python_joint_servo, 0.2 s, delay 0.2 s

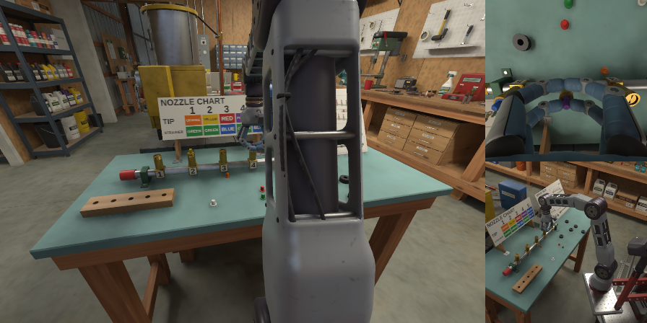R joints 42 19 91 0 76 -97, 701 -351 95, -7 6 -100, 58 81 1, 0, tips 18 -8 130, 18 5 130, -18 12 131, -18 -12 130. Torso joints 225. Base. Head -47 27. Camera 312 123 366, 61 -65 -46, -73 -68 0
arm.servo_j([0.742, 0.327, 1.586, -0.006, 1.323, -1.691])
arm.gripper.move(0.000)
arm.move_thumb(0.018, -0.008, 0.130)
arm.move_index(0.018, 0.005, 0.130)
arm.move_middle(-0.018, 0.012, 0.131)
arm.move_ring(-0.018, -0.012, 0.130)
torso.move(0.225)
base.move(0.000, 0.000, 0.000)
head.move(-0.818, 0.480)

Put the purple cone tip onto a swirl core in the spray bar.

arm.servo_j([0.742, 0.328, 1.588, -0.005, 1.321, -1.691])
arm.gripper.move(0.008)
arm.move_thumb(0.018, -0.016, 0.131)
arm.move_index(0.018, 0.014, 0.130)
arm.move_middle(-0.018, 0.016, 0.130)
arm.move_ring(-0.018, -0.016, 0.130)
